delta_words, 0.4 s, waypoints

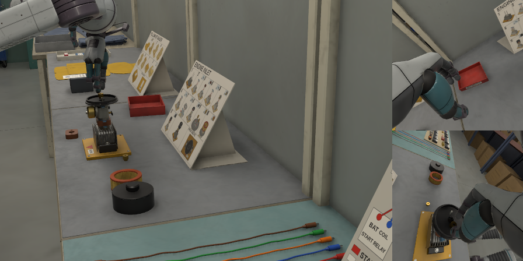R -344 406 1744, 1 100 -1, -15 0 -99, 10, tips 21 36 153, 23 80 155, 9 54 92. L -461 314 2151, 0 100 0, -95 0 -31, 70, tips 21 -13 153, 34 -103 155, 9 -103 154. Base. Camera 628, -1 31 95, 100 3 0

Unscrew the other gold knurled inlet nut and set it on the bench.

R right 1 near 1 cw 57 close 1t500500500i500500500m500500500 L right 0 tipaway 0 open 1t500500500i500500500m500500500 B500500500
